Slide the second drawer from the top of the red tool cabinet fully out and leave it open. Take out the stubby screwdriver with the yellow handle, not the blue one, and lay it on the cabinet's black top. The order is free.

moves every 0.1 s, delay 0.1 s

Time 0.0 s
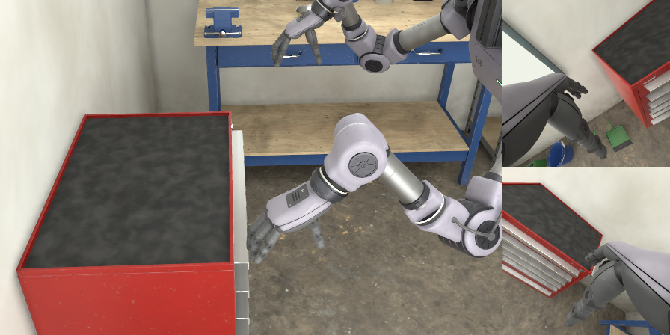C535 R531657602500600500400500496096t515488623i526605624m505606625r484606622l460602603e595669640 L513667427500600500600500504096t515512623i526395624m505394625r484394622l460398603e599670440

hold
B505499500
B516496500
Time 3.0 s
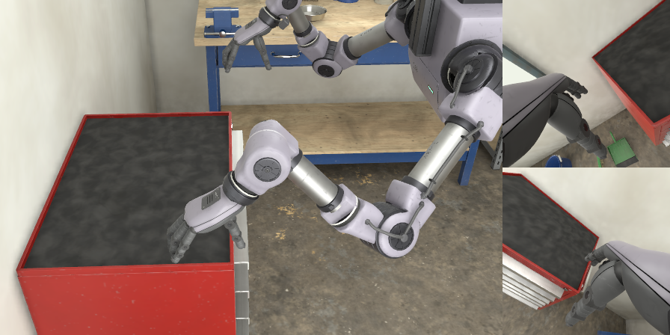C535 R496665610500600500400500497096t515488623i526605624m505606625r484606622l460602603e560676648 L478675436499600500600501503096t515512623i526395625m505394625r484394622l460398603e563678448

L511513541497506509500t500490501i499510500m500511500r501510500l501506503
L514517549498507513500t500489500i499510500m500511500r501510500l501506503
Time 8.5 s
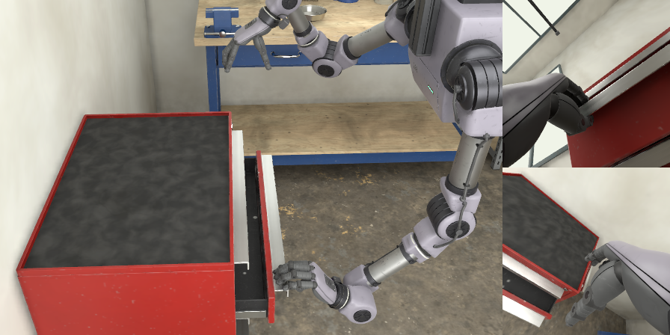C535 R496665610500600500400500497096t515488623i526605624m505606625r484606622l460602603e560676648 L517747483400509496509600500010t515462622i522437625m505437624r488437621l469438609e618709496

L563501502
L563501502l500502500
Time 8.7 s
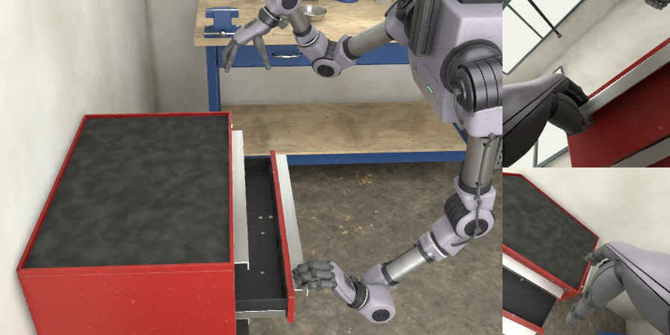C535 R496665610500600500400500497096t515488623i526605624m505606625r484606622l460602603e560676648 L529747484400509496509600500010t515462622i522437625m505437624r488437621l469439609e628708496

L563501502
L563501502
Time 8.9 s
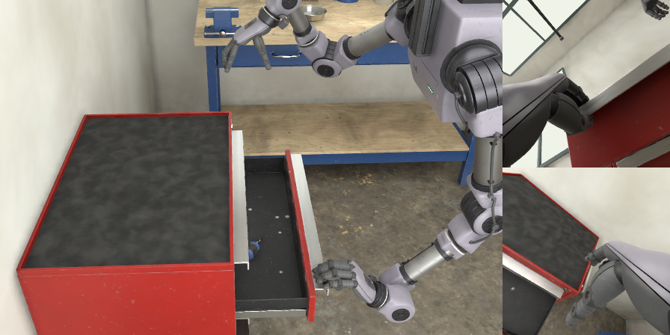C535 R496665610500600500400500497096t515488623i526605624m505606625r484606622l460602603e560676648 L545747484400509497509600500010t515462622i522437625m505437624r488437621l469438609e642704497

L561501502
L559501502
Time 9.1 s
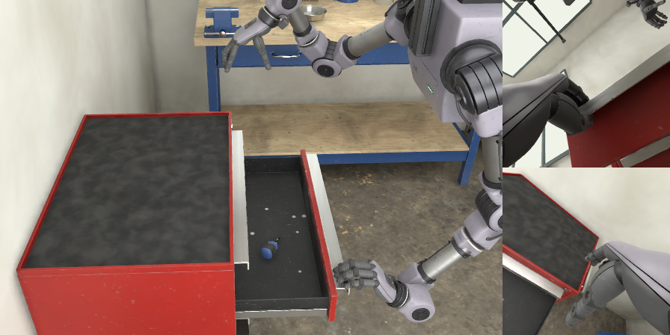C535 R496665610500600500400500497096t515488623i526605624m505606625r484606622l460602603e560676648 L554747484400508497508600500010t515462622i522437625m505437624r488437621l469438609e646703497

L554501502
L549501502
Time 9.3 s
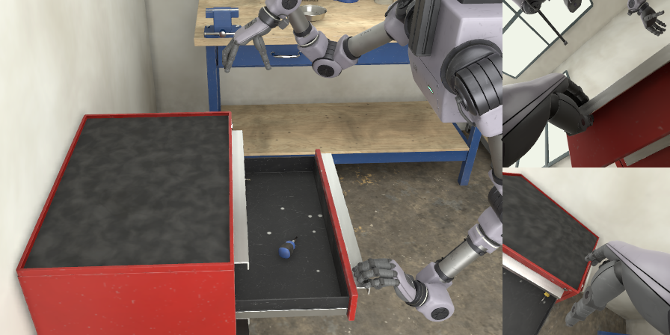C535 R496665610500600500400500497096t515488623i526605624m505606625r484606622l460602603e560676648 L569747485400508496508600500010t515462622i522437625m505437624r488437621l469438609e655698497

L539501501
L530501501
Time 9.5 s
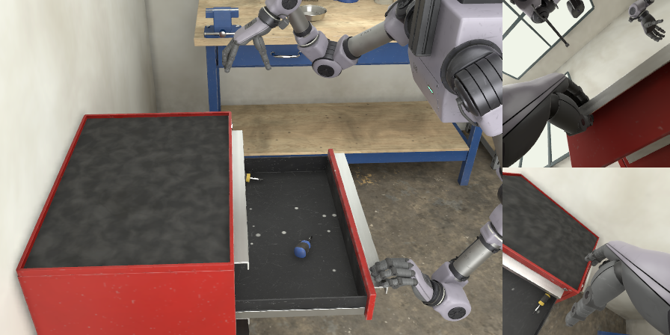C535 R496665610500600500400500497096t515488623i526605624m505606625r484606622l460602603e560676648 L576747485400508496508600500010t515461622i522437625m505436624r488437621l469438609e657697497

L521500501t504470485i498520492l501503499
L515500501
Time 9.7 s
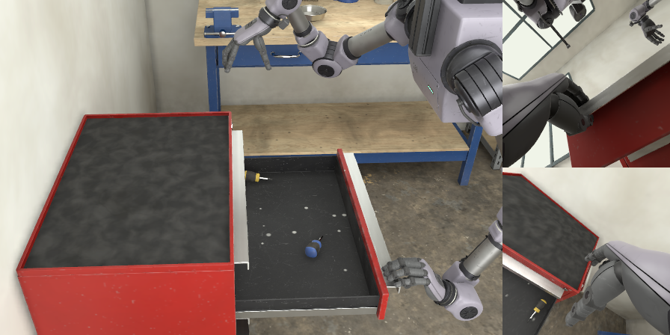C535 R496665610500600500400500497096t515488623i526605624m505606625r484606622l460602603e560676648 L582747485400508496508600500010t515461622i522437625m505436624r488437621l469438609e659696497

L510501500
L507501500
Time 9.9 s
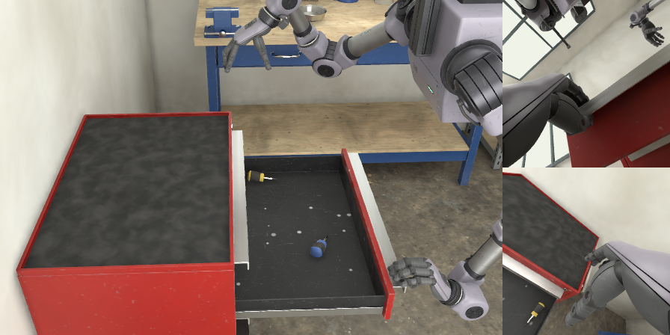C535 R496665610500600500400500497096t515488623i526605624m505606625r484606622l460602603e560676648 L585747485400508496508600500010t515462622i522437625m505437624r488437621l469438609e661695497

hold
hold
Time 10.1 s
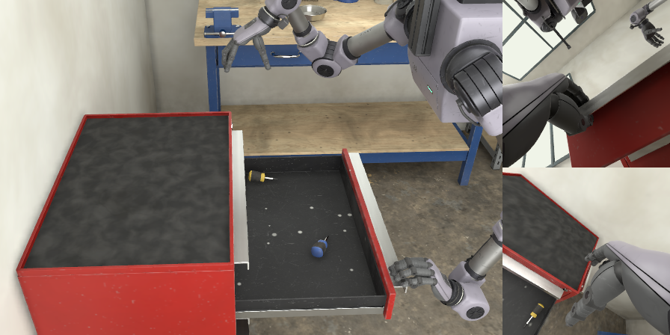C535 R496664610500600500400500497096t515488623i526605624m505606625r484606622l460602603e560676648 L585747485400508497508600500010t515462622i522437625m505436624r488437621l469438609e661695497

R502503499497503500500t500502501i500499501m500498500r500498500l500499501 L507502500t503477490i499515495m500507498l501501500
R502506497494507499500t500505501i500495501m500495500r500495500l501496502 L508503501t501492497i500505498m500503499r500501500l500501500
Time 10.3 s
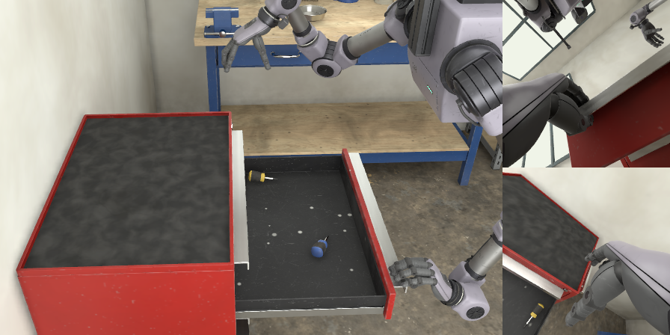C535 R496664610500600500400500497096t515488623i526605624m505606625r484606622l460602603e560676648 L585747485400508497508600500010t515462622i522437625m505436624r488437621l469438609e661695497

R502508496491511499500t500508501i499492501m500492500r501492500l501494503 L509503501t500501500i500500499m500500499r500499500l500500499
R501509495488514499500t500509501i499491500m500490500r501490500l502493503 L510504500i500501500m500500499l500500499
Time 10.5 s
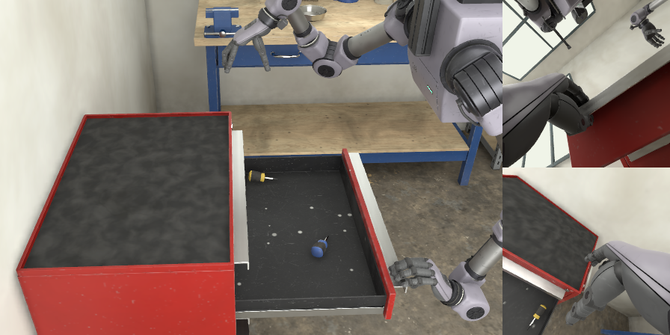C535 R496666610500600496400500502096t515490624i526602625m505604625r484604622l461600604e561677648 L585747485400508497508600500012t515462622i522436625m505435625r488436621l469437609e660695497

R501510495487515499500t500510500i500495499m500489500r501490500l501494503 L511505501i500501500
R501510495487515499500t500511500i500497498m500489500r501490500l501494502 L510505501t500500499i500502500m500501500r500501499l500500501
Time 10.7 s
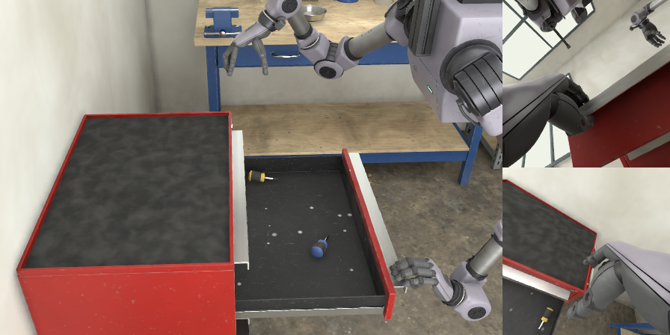C535 R496668608500599485401502514082t515498625i525593627m505596625r485596622l462595607e564678649 L587748485400509497509600500018t515465623i522432626m505432625r487433621l468435609e661695497

R500509495487515499500t500511500i500496499m500489500r501490500l501493502 L509505501t500501500i500501499m500501499r500500499l500499500
R501509496487515499500t500505500i499493500m500495500r500495500l502492502 L512504501t500509501i500498499m500497499r500496499l499495500
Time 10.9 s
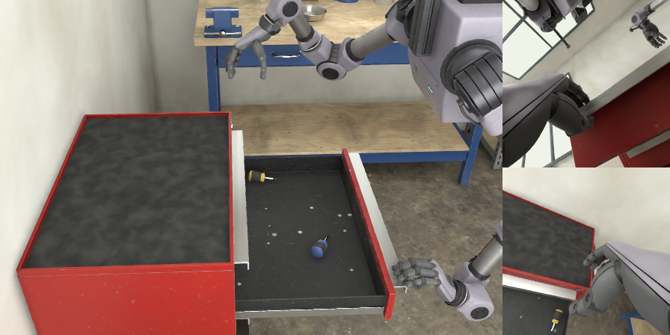C535 R496669607499598478403504522074t515503624i525592626m505591625r485591622l462592608e565679649 L588748485401510497510600500019t515465623i522431626m505431625r487432622l468434609e661695497

R501509496487515499500t500504500i500496500m500496500r500496500l501494501 L514503501t500517501i501494498m500493498r499493499l498491500
R500509496487515499500i500496500r500498500 L515502500t500519501i501491499m500489499r499490500l497488500
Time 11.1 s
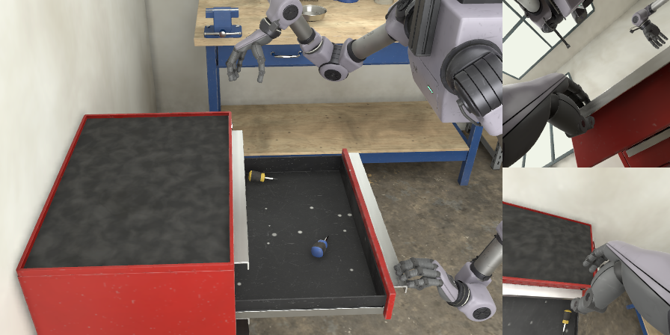C535 R496671605496595469406507532064t515508625i524589626m505585625r486586622l463587609e566680649 L590749486401510497510599500024t515467623i523428626m505428626r487429621l468432609e661695497

R499508496488515499500i500497500 L515500500t500516501i501488499m500486499r499487500l498490500
R499508496488515498500t500505500m500498500 L517498500t500512500i501489500m500488500r499488501l498493500
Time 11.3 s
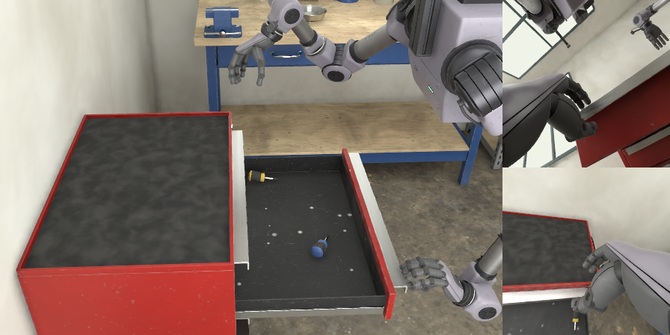C535 R496673604493592461410511542061t515509624i524586626m505584625r486585622l464584610e568681650 L593749486401511497511599500042t515480624i523424625m505423624r487423621l466424610e662694497

R500508496487514498500t500501500i500500499m500499500 L521498501t500511501i501490501m500491501r499490500l499493501
R500508497487515498500t500502500i500499500 L523500501t500508500i500495501m500496501l498492499
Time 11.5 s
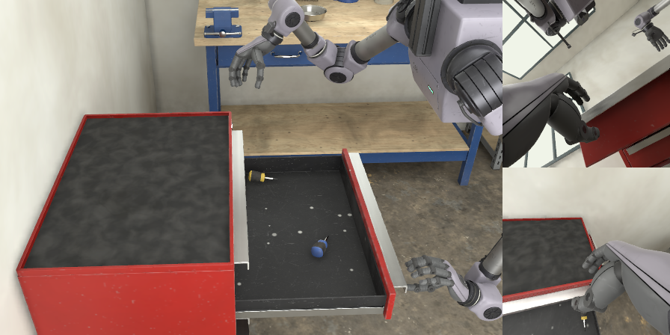C535 R495675603489587452416518552057t515512624i524584626m505583625r486584622l464584609e571683650 L598749486401511497511599500062t515489624i524414625m505412624r486413622l465418610e664693497

R500508498487515498500t500498500 L519500501m500499501r500499500
R499508497487515498500 L513500500m500501500
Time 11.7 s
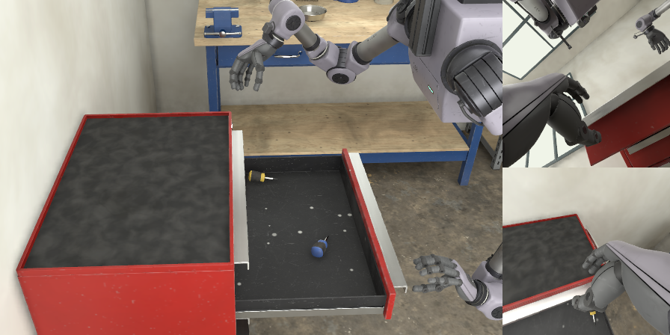C535 R495676602485583447421523557057t515512624i524584625m505583625r486584622l464584609e572683650 L602749486401511497511599500070t515494625i524410626m505410625r485410621l464414610e664692497

R499507498487515498500 L507500500l500499500
R500507498488515498500
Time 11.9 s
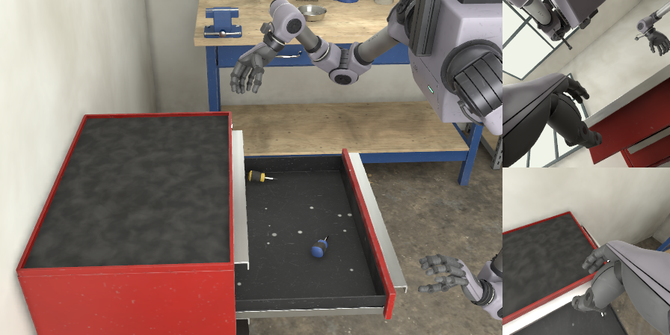C535 R495677601480578441428530563057t515511624i524583626m505583625r486584622l464584609e574684651 L605749486401511497511599500071t515495624i524410626m505410625r485410621l463411609e665692497

R500507499488515498500
R500508499487515498500
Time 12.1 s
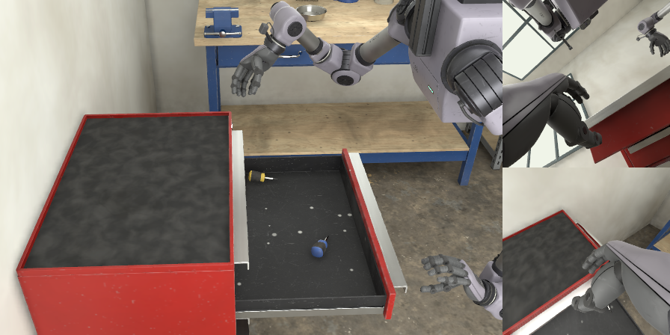C535 R494679601474573436436537568058t515511624i524583626m505583625r486584622l464584609e576685651 L605749486401511497511599500071t515496624i524410626m505410625r485411622l463410609e665692497

R500508499487514497500
R501508499487514497500
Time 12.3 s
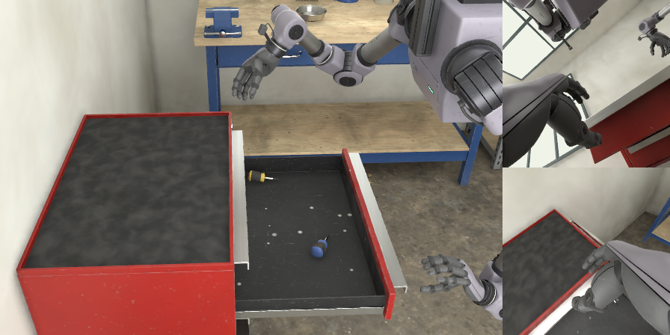C535 R494680600468567433444544570058t515511624i524583626m505583625r486584622l464584609e578686651 L605749486401511497511599500071t515496624i524410626m505410625r485411622l463411609e665692497

R501507500487515497500
R501508500487515497500
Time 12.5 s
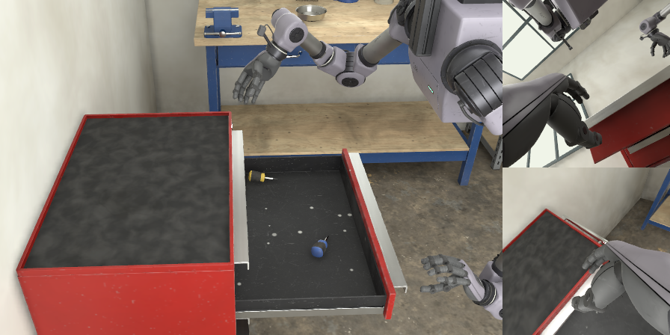C535 R494682600463561430453552571058t515511624i524583626m505583625r486584622l464584609e580686651 L605749486401511497511599500071t515496624i524410626m505410625r485411622l463411609e665692497

R501508500488514497500
R501508500488514497500
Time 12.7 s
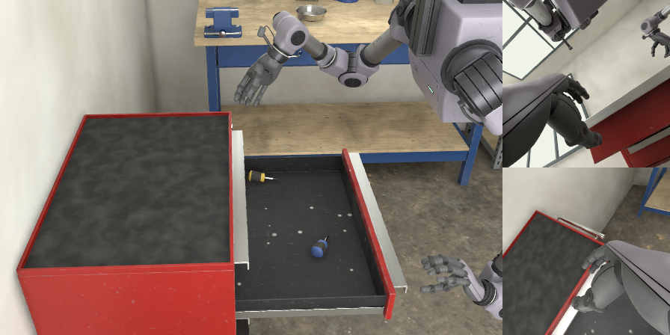C535 R494683600456555429462560570058t515511624i524583626m505583625r486584622l464584609e582687652 L605749486401511497511599500071t515496624i524410626m505410625r485411622l463411609e665692497

R501508501488515497500
R501508501487515497500
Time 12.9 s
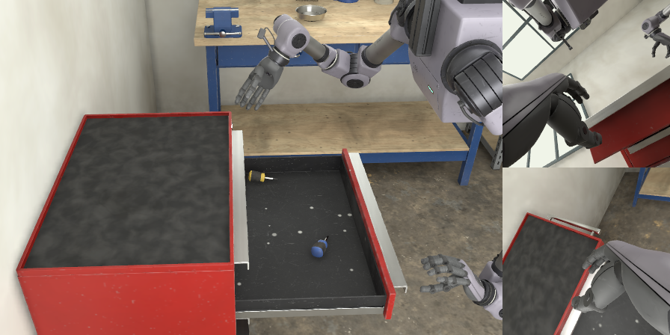C535 R494684600450550429470567568058t515511624i524583626m505583625r486584622l464584609e583688652 L605749486401511497511599500071t515496624i524410626m505410625r485411622l463411609e665692497

R502508501487515496500
R502508502487515496500
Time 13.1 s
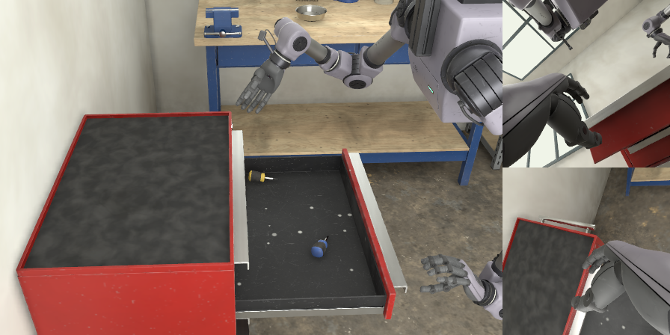C535 R494686600441543431482575563058t515511624i524583626m505583625r486584622l464584609e586689652 L605749486401511497511599500071t515496624i524410626m505410625r485411622l463411609e665692497

R502509502488514496500
R503509502488515496500
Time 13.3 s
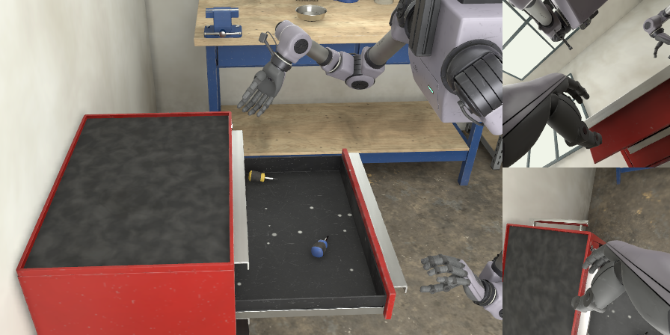C535 R494687601437540434488580559058t515511624i524583626m505583625r486584622l464584609e587689652 L605749486401511497511599500071t515496624i524410626m505410625r485411622l463411609e665692497

R503509502488515496500
R503509502487515496500
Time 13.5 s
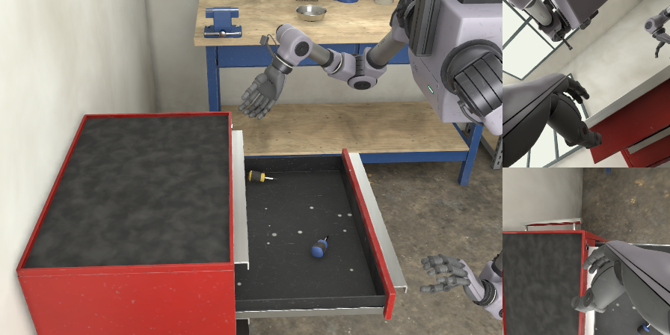C535 R494689601431536437497585552058t515511624i524583626m505583625r486584622l464584609e589689652 L605749486401511497511599500071t515496624i524410626m505410625r485411622l463411609e665692497

R503509502487514496500
R504510502488514495500
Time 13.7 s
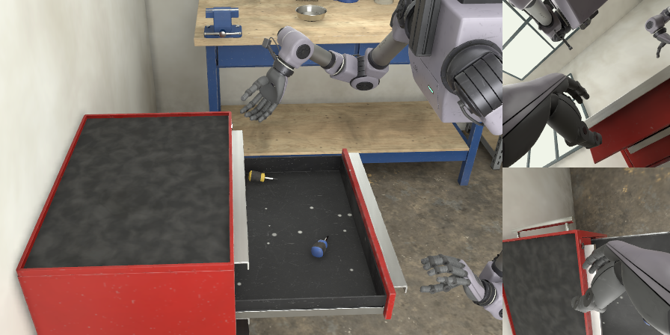C535 R495691602425532442505590544058t515511624i524583626m505583625r486584622l464584609e591690652 L605749486401511497511599500071t515496624i524410626m505410625r485411622l463411609e665692497

R504510502488514495500
R504510502488515495500
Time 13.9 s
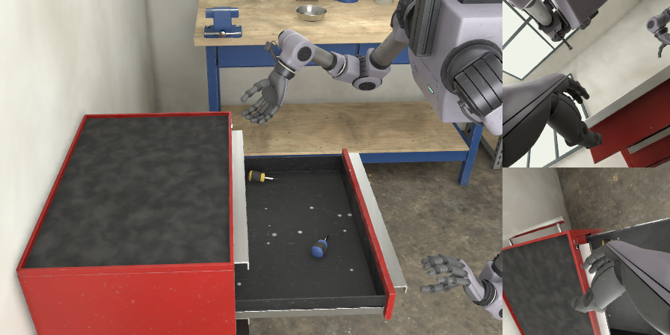C535 R496693603419530449514594532058t515511624i524583626m505583625r486584622l464584609e593691653 L605749486401511497511599500071t515496624i524410626m505410625r485411622l463411609e665692497

R504510503488515495500
R505509503488514496500
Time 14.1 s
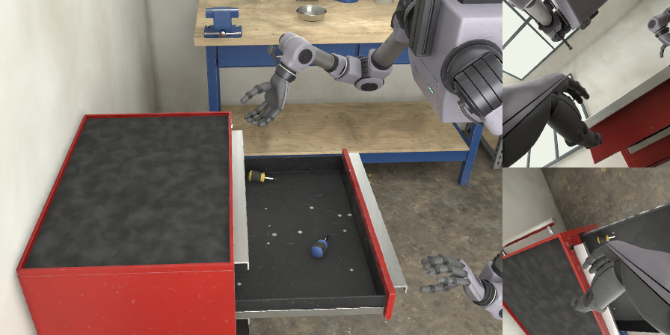C535 R496695603416528454519595524058t515511624i524583626m505583625r486584622l464584609e594691652 L605749486401511497511599500071t515496624i524410626m505410625r485411622l463411609e665692497

R505510502488514495500
R505510502488515495500
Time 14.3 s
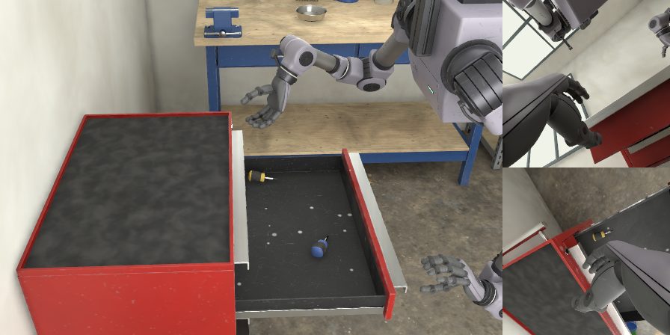C535 R497697604412527461524596513058t515511624i524583626m505583625r486584622l464584609e596691653 L605749486401511497511599500071t515496624i524410626m505410625r485411622l463411609e665692497

R505511502488515495500
R506511502488514495500
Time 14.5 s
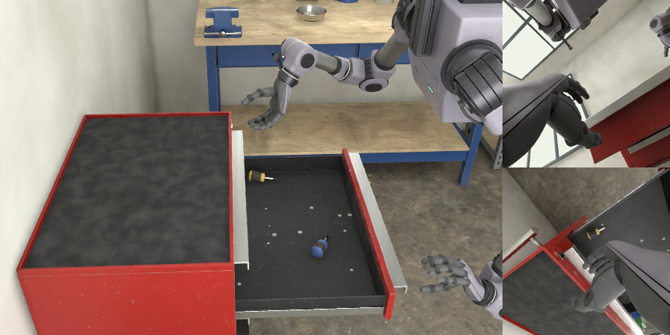C535 R498699605409527468528596502058t515511624i524583626m505583625r486584622l464584609e597692653 L605749486401511497511599500071t515496624i524410626m505410625r485411622l463411609e665692497

R506511502488514494500
R506511502488514494500
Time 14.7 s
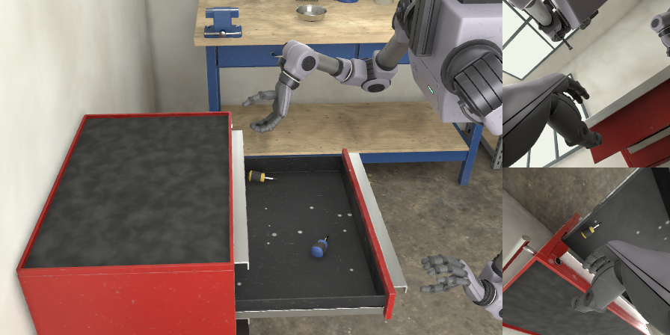C535 R499702605407528475531595490058t515511624i524583626m505583625r486584622l464584609e599692653 L605749486401511497511599500071t515496624i524410626m505410625r485411622l463411609e665692497

R506511501488515495500
R507511501488515495500
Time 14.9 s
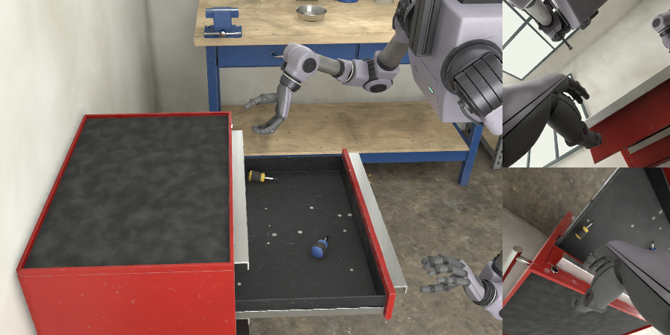C535 R500704606406530483534592478058t515511624i524583626m505583625r486584622l464584609e601692653 L605749486401511497511599500071t515496624i524410626m505410625r485411622l463411609e665692497

R507511501488514494500
R507511501488514494500
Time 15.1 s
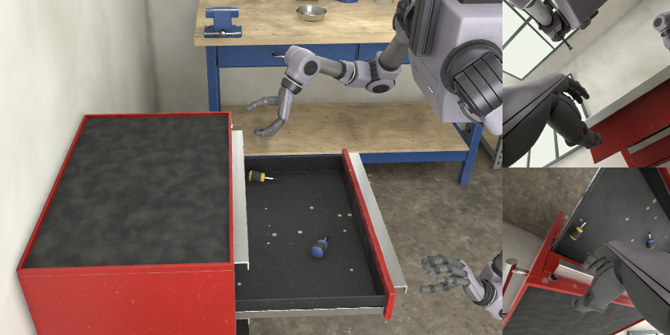C535 R502706607406532491534588467058t515511624i524583626m505583625r486584622l464584609e603692652 L605749486401511497511599500071t515496624i524410626m505410625r485411622l463411609e665692497

R507512501488515494500
R507512500488515494500
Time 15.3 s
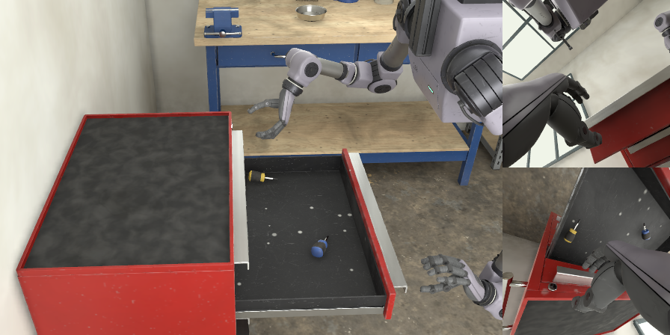C535 R503709607407536497534583455058t515511624i524583626m505583625r486584622l464584609e604693652 L605749486401511497511599500071t515496624i524410626m505410625r485411622l463411609e665692497

R507512500488514494500
R507512500488514494500
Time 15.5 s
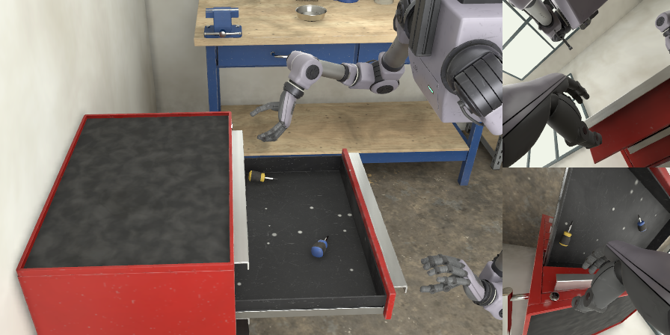C535 R505712607409540504531577445058t515511624i524583626m505583625r486584622l464584609e606693652 L605749486401511497511599500071t515496624i524410626m505410625r485411622l463411609e665692497

R507512501489515493500
R507511500489515493500
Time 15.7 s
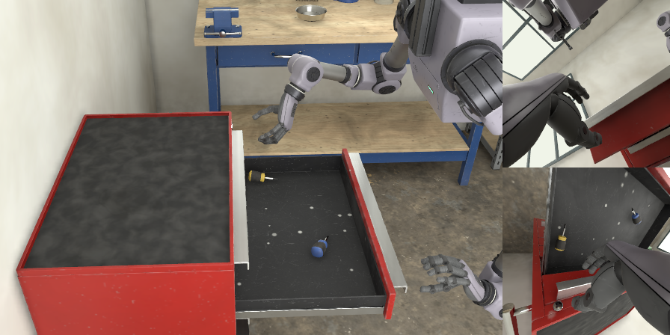C535 R506714608411545510528571435058t515511624i524583626m505583625r486584622l464584609e607693652 L605749486401511497511599500071t515496624i524410626m505410625r485411622l463411609e665692497

R507511499488514494500
R506512499488514494500
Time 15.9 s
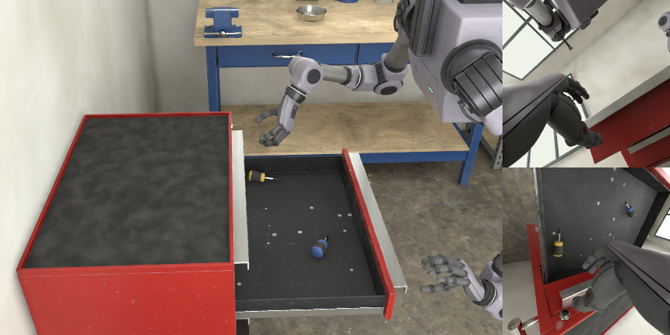C535 R508717608415550516524564427058t515511624i524583626m505583625r486584622l464584609e608694651 L605749486401511497511599500071t515496624i524410626m505410625r485411622l463411609e665692497

R506512499489514493500
R506512498489514493500
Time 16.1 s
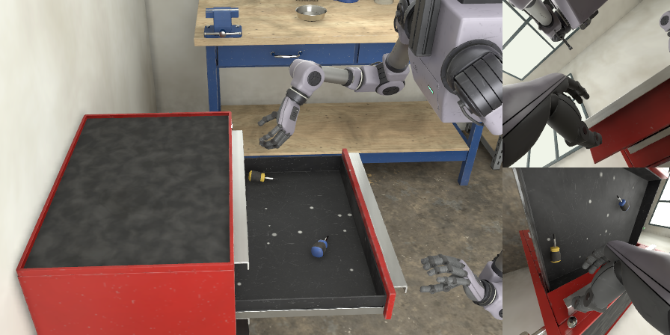C535 R509720608419556520518556419058t515511624i524583626m505583625r486584622l464584609e610694651 L605749486401511497511599500071t515496624i524410626m505410625r485411622l463411609e665692497

R506512497488515493500
R506512497489515494500
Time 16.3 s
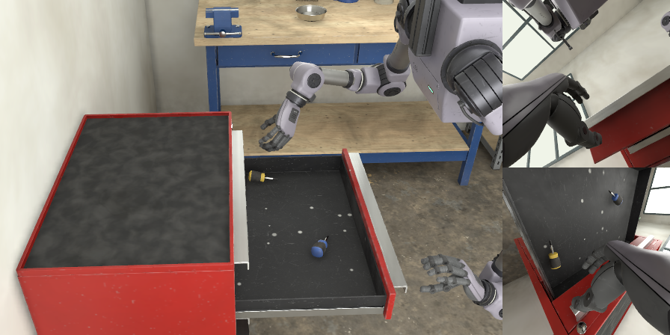C535 R511722608425561523512548413058t515511624i524583626m505583625r486584622l464584609e611694650 L605749486401511497511599500071t515496624i524410626m505410625r485411622l463411609e665692497

R505512497489514494500
R504513497489514493500
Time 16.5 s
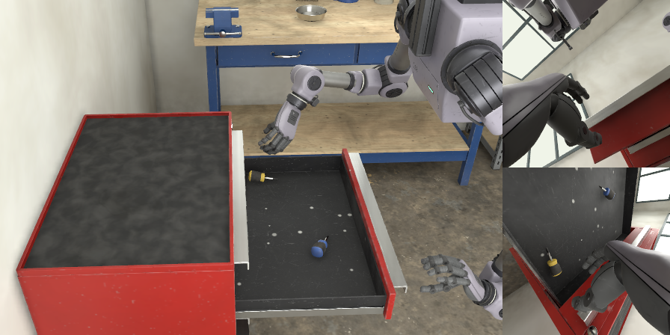C535 R512725607430567526504540408058t515511624i524583626m505583625r486584622l464584609e612695649 L605749486401511497511599500071t515496624i524410626m505410625r485411622l463411609e665692497

R503513497488514493500
R502514496489514493500
